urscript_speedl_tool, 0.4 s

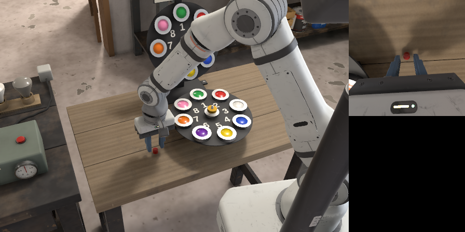R -41 814 735, 0 100 0, -91 0 -41, 31. Camera 847, 2 68 73, 100 -2 0

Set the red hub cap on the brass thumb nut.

speedl(in_tool([-0.002, 0.000, 0.010, 0.00, 0.00, 0.00]), a=5)
rq_move(184)
